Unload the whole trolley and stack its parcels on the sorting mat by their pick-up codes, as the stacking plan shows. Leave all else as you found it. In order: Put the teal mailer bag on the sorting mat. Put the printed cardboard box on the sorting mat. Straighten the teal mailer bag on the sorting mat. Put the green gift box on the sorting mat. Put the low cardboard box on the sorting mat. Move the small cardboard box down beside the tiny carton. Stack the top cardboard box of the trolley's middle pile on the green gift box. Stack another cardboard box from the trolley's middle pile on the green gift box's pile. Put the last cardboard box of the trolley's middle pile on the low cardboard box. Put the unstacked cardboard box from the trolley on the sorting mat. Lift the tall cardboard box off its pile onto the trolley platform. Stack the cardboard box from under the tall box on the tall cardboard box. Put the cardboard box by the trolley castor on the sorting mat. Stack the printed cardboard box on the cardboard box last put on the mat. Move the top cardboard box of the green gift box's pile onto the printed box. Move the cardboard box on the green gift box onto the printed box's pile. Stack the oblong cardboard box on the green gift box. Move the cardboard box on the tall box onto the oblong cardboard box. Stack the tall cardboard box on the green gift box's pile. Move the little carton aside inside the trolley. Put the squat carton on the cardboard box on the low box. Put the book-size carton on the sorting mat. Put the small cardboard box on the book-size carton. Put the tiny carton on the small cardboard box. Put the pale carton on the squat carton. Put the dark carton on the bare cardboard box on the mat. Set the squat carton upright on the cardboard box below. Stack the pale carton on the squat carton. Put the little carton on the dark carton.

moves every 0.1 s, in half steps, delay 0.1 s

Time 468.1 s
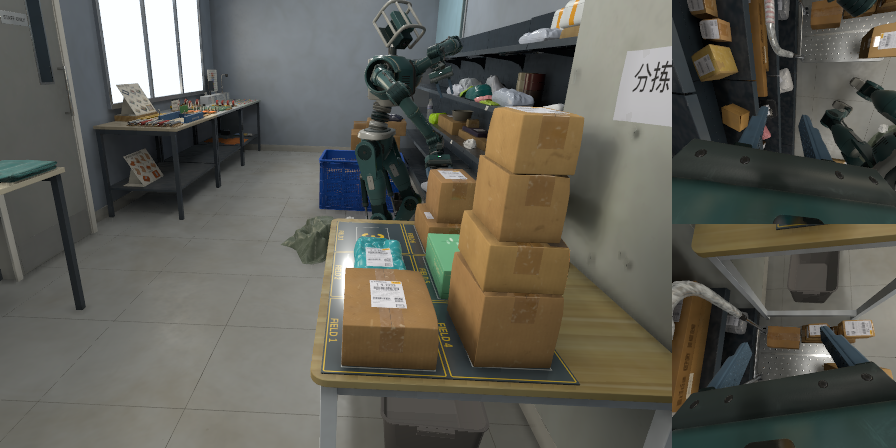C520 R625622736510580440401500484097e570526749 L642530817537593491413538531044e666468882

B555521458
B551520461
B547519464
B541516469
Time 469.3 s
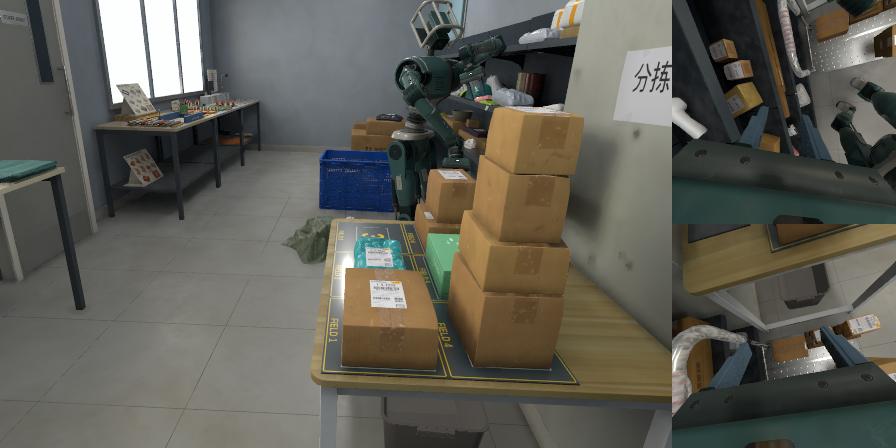C520 R635622721497580440400500505097e583526746 L668530797534593483421538548044e703468858

hold
hold
hold
hold
R500504500 L500504500
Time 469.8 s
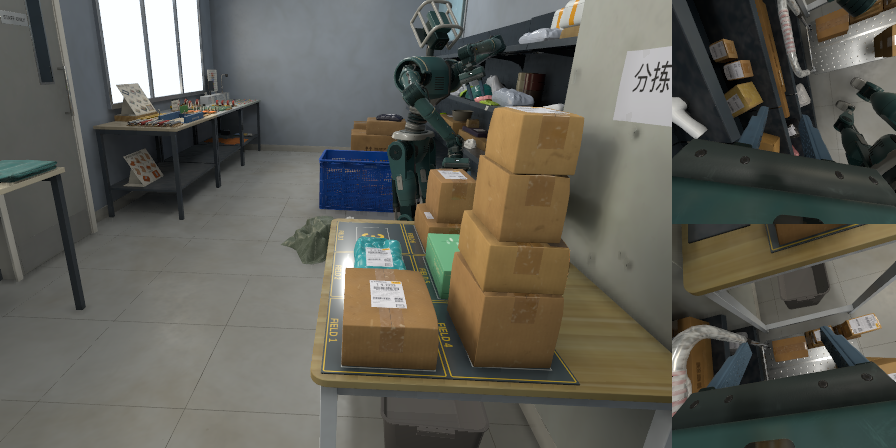C520 R635622722497580440400500505097e583526746 L669530797534593483421538548044e703468858

R500510500e500510500 L500510500e500510500
R500518500e500518500 L500518500e500518500
R500522500e498524499 L500522500e500524500
R500528500e498530499 L500528500e500530500
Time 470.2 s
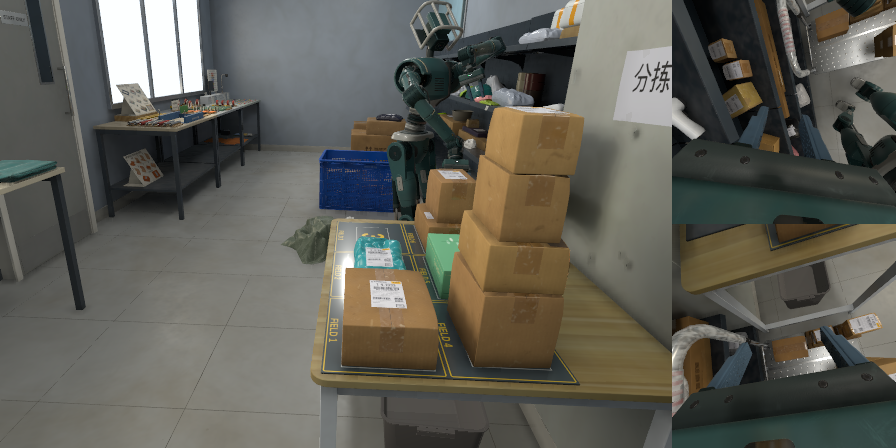C520 R635625721497580440400500505097e583529746 L669533797534593483421538548044e703472858

R500536500e500536500 L500534500e500536500
R500542500e502540501 L500542500e500540500
R500546500e502542501 L500546500e501542498
R500550500e504546502 L500550500e501544498
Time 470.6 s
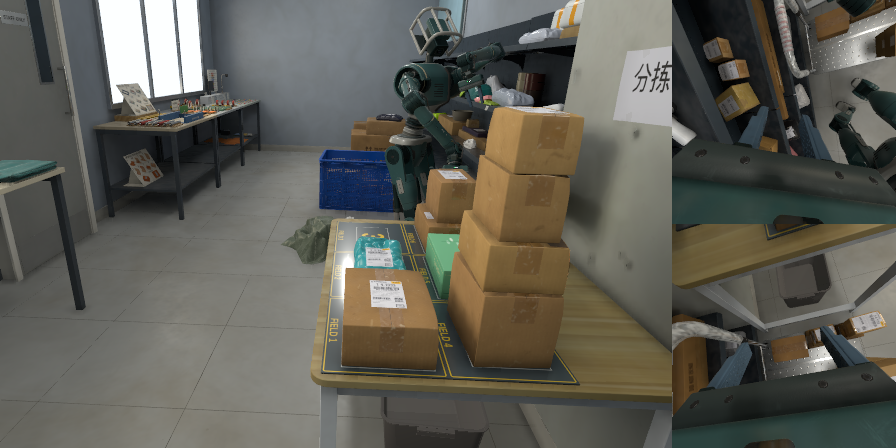C520 R635634721497580440400500505097e583538746 L669541797534593483421538548044e703480858

R502544501e502542501 L500544500e501542498
R502538501e500538500 L500540500e500540500
R500536500e500538500 L500538500e500538500
R500538500e500538500 L500538500e500538500
